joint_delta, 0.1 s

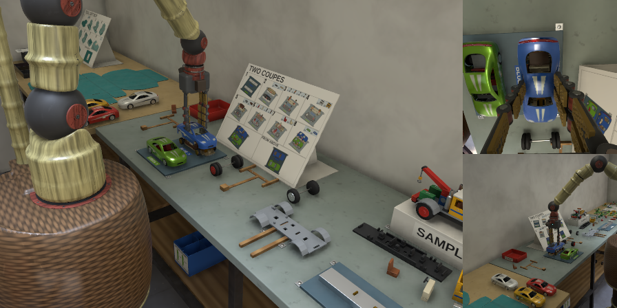R joints -26 9 40 89 1 42 114, 515 239 95, -2 1 -100, 100 1 -2, 45. Torso joints 190. Base. Camera -147 -896 647, 52 72 -46, 81 -58 1

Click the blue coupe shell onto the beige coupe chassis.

R502502504501504490490482 B500500500
